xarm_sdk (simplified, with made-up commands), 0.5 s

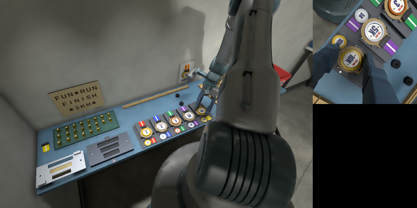R 340 -408 52, 6 28 -96, 99 12 10, 51. Base. Camera 34 182 733, 51 -46 -73, -67 -74 0
arm.set_servo_cartesian([339.8, -407.9, 51.8, 174.0, -15.8, 98.3])
arm.set_gripper_position(480)
base.move(0.0, 0.0, 0.0)

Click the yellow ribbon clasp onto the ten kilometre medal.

arm.set_servo_cartesian([368.2, -304.1, 88.7, 170.8, -18.8, 117.1])
arm.set_gripper_position(131)
